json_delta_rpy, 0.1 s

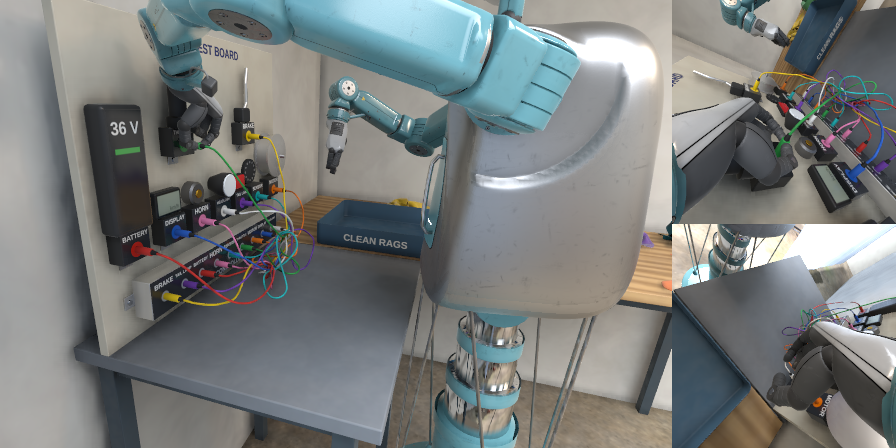R 438 -313 241, 18 -28 -94, -13 94 -31, 12, tips 17 28 106, 17 66 108, 6 44 74. L 582 120 331, 34 0 -94, 1 100 0, 0, tips 18 -36 106, 19 -57 108, 7 -46 62. Base. Camera 119 744 429, 27 -92 -30, -96 -29 4

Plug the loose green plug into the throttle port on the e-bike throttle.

{"left": {"position": {"x": 0.5, "y": 0.6, "z": -0.9}}}
